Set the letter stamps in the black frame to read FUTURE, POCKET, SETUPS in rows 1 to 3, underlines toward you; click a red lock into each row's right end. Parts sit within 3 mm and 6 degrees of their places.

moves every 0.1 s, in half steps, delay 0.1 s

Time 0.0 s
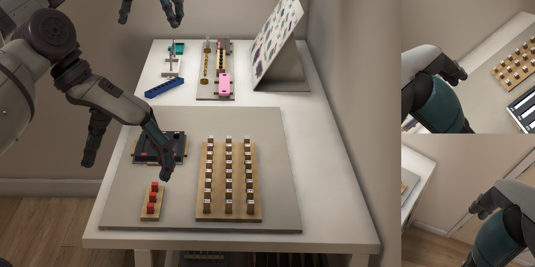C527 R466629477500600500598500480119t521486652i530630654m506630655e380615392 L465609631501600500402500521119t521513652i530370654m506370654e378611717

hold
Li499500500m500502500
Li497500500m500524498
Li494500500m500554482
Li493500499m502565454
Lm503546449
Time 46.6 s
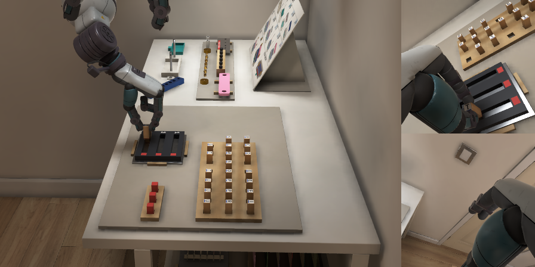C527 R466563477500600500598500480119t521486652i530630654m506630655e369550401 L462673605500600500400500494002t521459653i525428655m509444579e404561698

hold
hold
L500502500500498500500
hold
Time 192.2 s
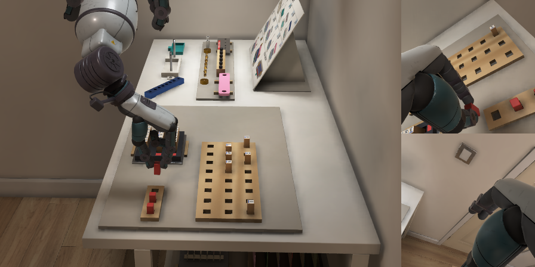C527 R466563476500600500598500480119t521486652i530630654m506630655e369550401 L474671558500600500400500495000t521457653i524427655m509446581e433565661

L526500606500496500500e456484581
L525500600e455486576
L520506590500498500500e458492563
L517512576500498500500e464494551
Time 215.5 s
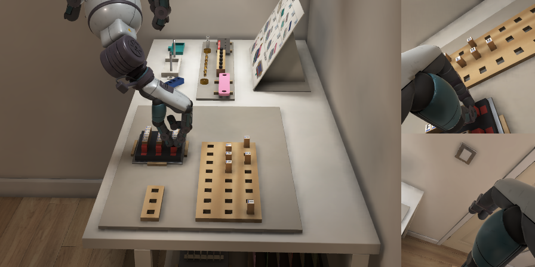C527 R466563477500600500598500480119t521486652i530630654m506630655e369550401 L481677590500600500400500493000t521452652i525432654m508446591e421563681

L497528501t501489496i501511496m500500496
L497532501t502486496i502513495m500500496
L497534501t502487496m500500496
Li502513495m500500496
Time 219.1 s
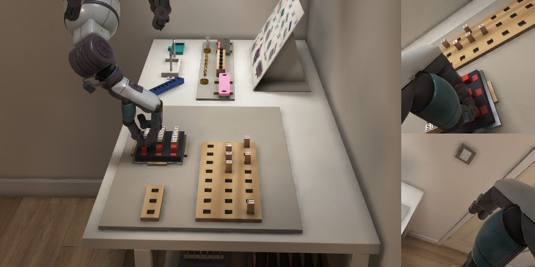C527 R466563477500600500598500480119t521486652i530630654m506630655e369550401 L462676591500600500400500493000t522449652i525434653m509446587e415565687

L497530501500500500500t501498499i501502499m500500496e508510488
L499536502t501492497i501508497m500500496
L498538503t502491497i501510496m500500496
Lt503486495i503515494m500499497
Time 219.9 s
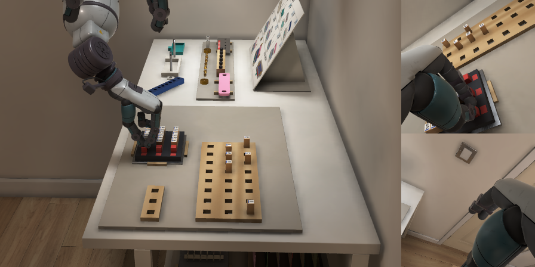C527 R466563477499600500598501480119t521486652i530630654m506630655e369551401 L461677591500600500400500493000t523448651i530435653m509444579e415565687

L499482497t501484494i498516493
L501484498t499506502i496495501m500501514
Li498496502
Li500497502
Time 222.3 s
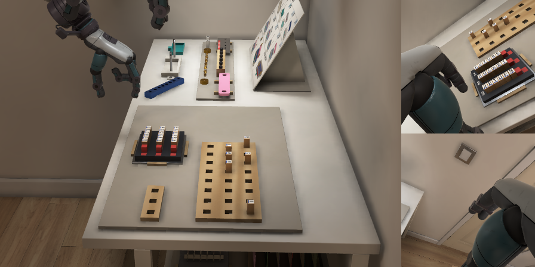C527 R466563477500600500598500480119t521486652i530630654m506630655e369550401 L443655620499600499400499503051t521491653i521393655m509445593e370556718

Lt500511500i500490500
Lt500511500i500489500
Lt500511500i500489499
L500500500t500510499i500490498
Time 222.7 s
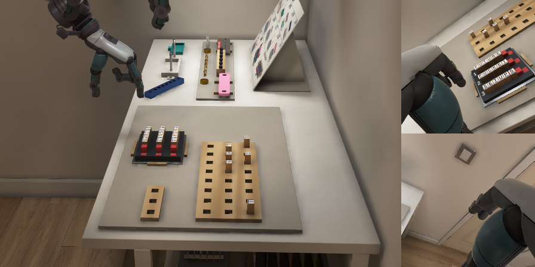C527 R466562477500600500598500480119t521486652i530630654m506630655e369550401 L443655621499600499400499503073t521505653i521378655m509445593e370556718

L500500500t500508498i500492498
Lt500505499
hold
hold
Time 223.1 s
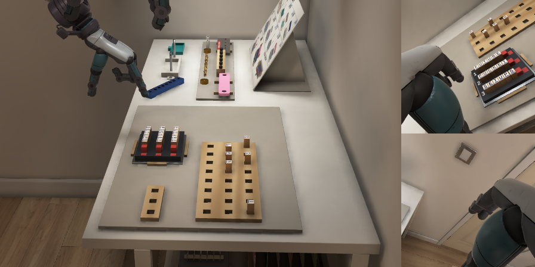C527 R466563477500600500598500480119t521486652i530630654m506630655e369550401 L443655621499600499400499503085t521514652i521370653m509445593e370556718

hold
hold
hold
hold
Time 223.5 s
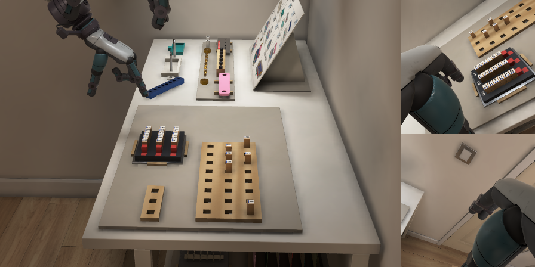C527 R466563477500600500598500480119t521486652i530630654m506630655e369550401 L443655621499600499400499503085t521514652i521370653m509445593e370556718

hold
hold
hold
hold
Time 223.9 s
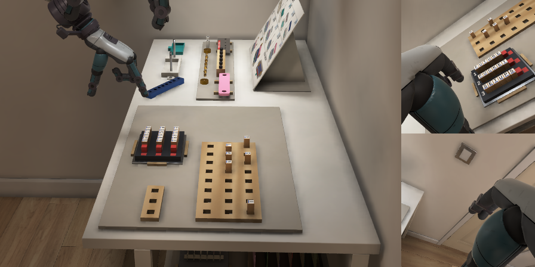C527 R466563477500600500598500480119t521486652i530630654m506630655e369550401 L443655621499600499400499503085t521514652i521370653m509445593e370556718

done
